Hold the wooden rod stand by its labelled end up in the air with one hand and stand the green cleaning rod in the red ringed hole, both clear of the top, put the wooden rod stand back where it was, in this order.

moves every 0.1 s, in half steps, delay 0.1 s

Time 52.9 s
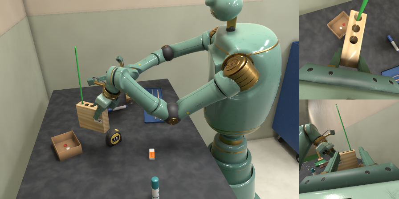C529 R440620518452479415413501549056e517624617 L440641477453586519537500593039e517644482

L514496495502450502500e514510531
L514496495502450500500e512506525
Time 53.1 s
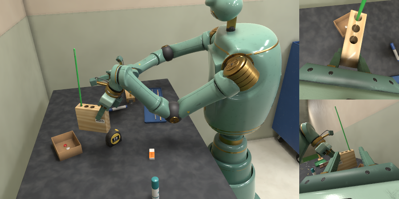C529 R440620518452479415413501549056e517624617 L442641476450586507514500599039e519646488

L512498493500450500500e510502523
L510498493500450500500
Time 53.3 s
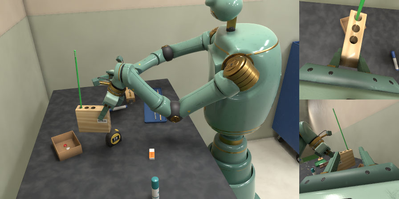C529 R440620518452479415413501549056e517624617 L443641475450586498495500600039e520646491

L509496491500450500500
L509496491500450500500
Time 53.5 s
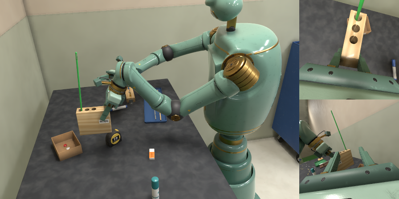C529 R440620518452479415413501549056e517624617 L444642475451586488476500597039e521646493

L509496491500450502500
L507496489500450502500
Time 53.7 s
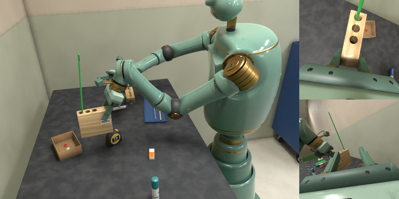C529 R440620518452479415413501549056e517624617 L445641474454586479458500591039e521645495

L505498490500450500500
L503500490500450500500
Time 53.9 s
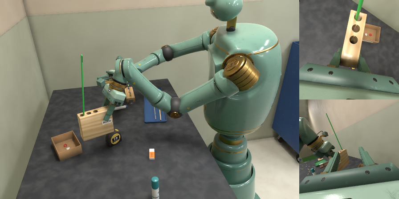C529 R440620518452479415413501549056e517624617 L445641473457586473446500584039e521645495

L503500488500450500500
L503504486500450500500e485486493
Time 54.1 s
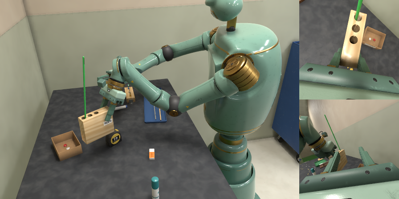C529 R440620518452479415413501549056e517624617 L446642471464586465431500572039e520643496

L503508486500450502500
L501512484500450502500
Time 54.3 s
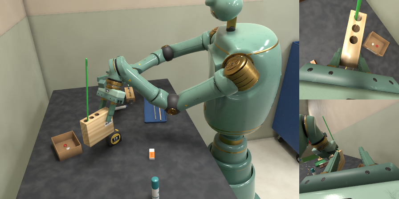C529 R440620518452479415413501549056e517624617 L446643469473586458416500554039e517641495

L501514484500450500500
L501518482500450500500
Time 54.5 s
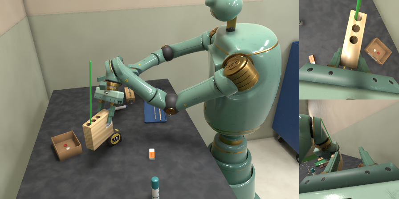C529 R440620518452479415413501549056e517624617 L446644468481586453407500537039e515638494

L501522480500450500500e481474489
L500528478500450500500e481472489
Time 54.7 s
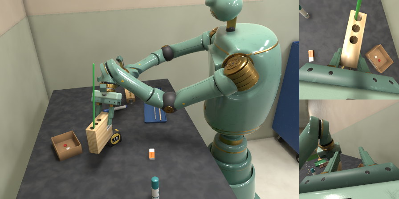C529 R440620518452479415413501549056e517624617 L446646466488586451403500524039e514637493

L498532478498450500500e481470489
L499536480498454502500e481474487
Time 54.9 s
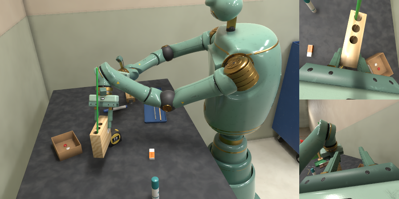C529 R440620518452479415413501549056e517624617 L446650463500587450400500501039e511632491

L499542482500460502500e485480479
L499552490500474502500e492496474
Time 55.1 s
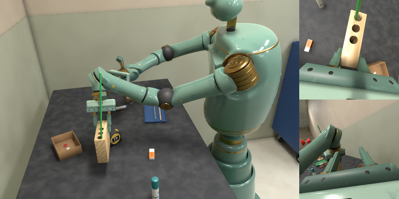C529 R440620518452479415413501549056e517624617 L445653462507586450401500487039e510631490

L502560494500484500500e498508474
L502556500
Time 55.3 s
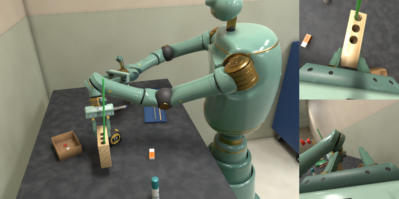C529 R440620518452479415413501549056e517624617 L445661460512586451403500475039e509631486

L500542500
L500526502
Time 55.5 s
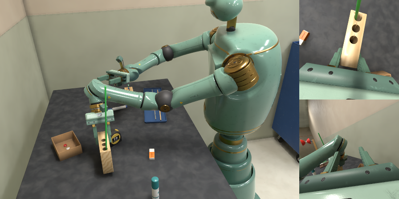C529 R440620518452479415413501549056e517624617 L445666460514586452404500473039e509632485

L502512500
L502502500
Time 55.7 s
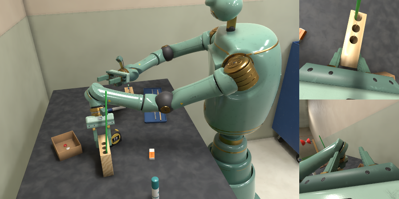C529 R440620518452479415413501549056e517624617 L445669460513586452403500474039e510632485

hold
hold
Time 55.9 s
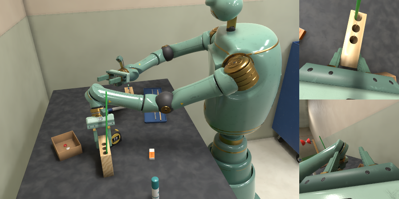C529 R440620518452479415413501549056e517624617 L445669460514586451403500474039e510633485

hold
hold
R500498500
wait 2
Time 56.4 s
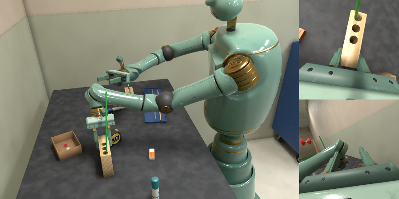C529 R440620518452479415413501549056e517624617 L445669460513586451403500474039e510633485

hold
L502502500500500500532
hold
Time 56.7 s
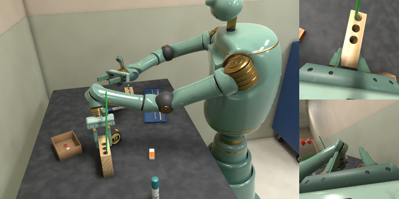C529 R440620518452479415413501549056e517624617 L445669460513586451403500474039e510633485

hold
L500498500
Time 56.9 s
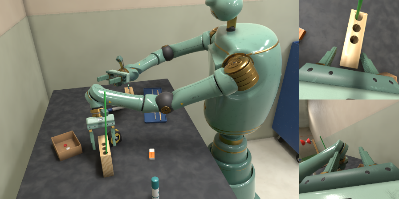C529 R440620518452479415413501549056e517624617 L445670460514586451403500474071e510633485

L498490506
L497474516
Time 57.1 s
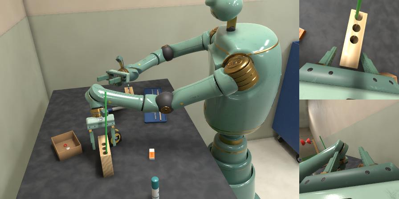C529 R440620518452479415413501549056e517624617 L445670460514586451403500474071e510633485

L492454531
L489434547
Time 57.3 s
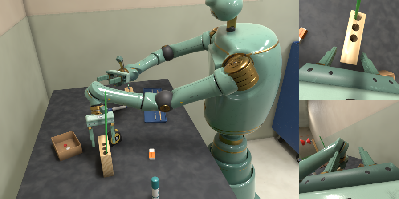C529 R440620518452479415413501549056e517624617 L444665463513586451403500474071e509630487

L486420555
L486416557
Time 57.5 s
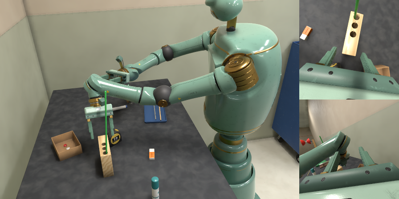C529 R440620518452479415413501549056e517624617 L443657469513586451403500474071e507623490

L487426549
L491444539
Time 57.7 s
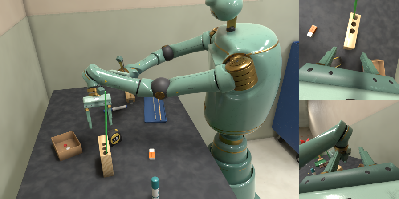C529 R440620518452479415413501549056e517624617 L441649475513586451403500474071e505615492

L496466522
L499484510
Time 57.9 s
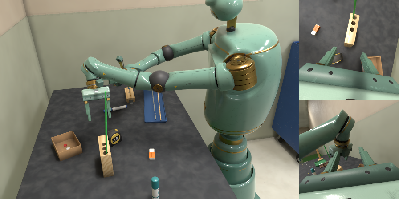C529 R440620518452479415413501549056e517624617 L441645477513586451403500474071e504611492

hold
hold
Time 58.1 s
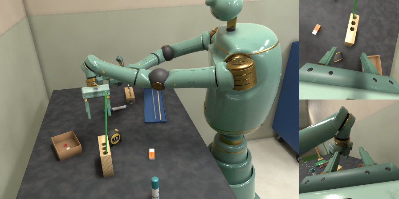C529 R440620518452479415413501549056e517624617 L440644478513586451403500474071e504609492

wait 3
L500500498
hold
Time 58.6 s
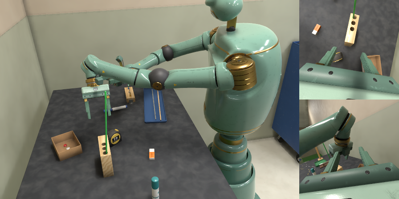C529 R440620518452479415413501549056e517624617 L440644478513586451403500474071e504609492

L500500500
hold
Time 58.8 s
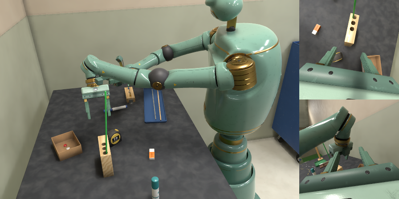C529 R440620518452479415413501549056e517624617 L440644478513586451403500474071e503609492

hold
hold
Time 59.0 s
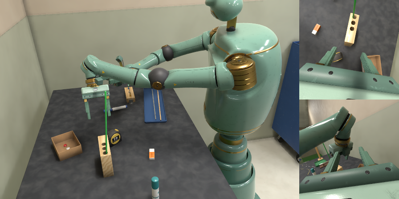C529 R440620518452479415413501549056e517624617 L440644478513586451403500474071e503609492

hold
hold
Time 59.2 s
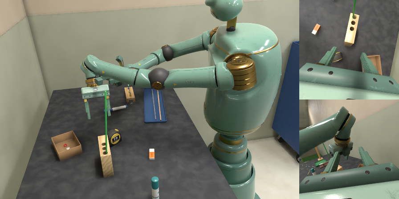C529 R440620518452479415413501549056e517624617 L440644478513586451403500474071e503609492

hold
hold
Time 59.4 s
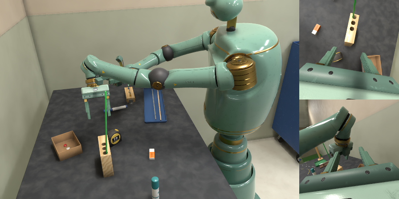C529 R440620518452479415413501549056e517624617 L440644478513586451403500474071e503609492

hold
hold
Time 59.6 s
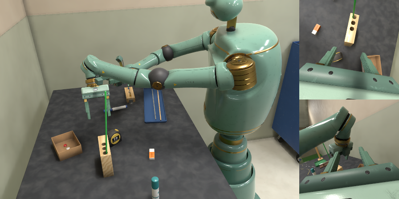C529 R440620518452479415413501549056e517624617 L440644478513586451403500474071e503609492

done
